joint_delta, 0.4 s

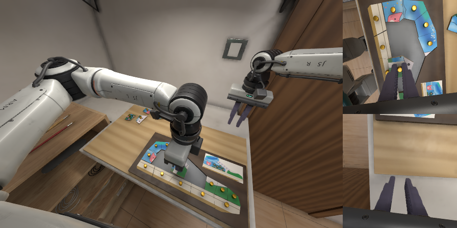R joints 114 21 -125 70 -59 75 54, 565 -166 95, 0 0 -100, 27 96 0, 24. L joints 95 20 -90 118 -85 90 -3, 325 33 77, 0 1 -100, 98 -19 -1, 10. Torso joints 347. Base. Camera 151 20 463, 72 18 -67, 24 -97 0

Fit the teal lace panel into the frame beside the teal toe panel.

L491387495416488490549490 B500500500
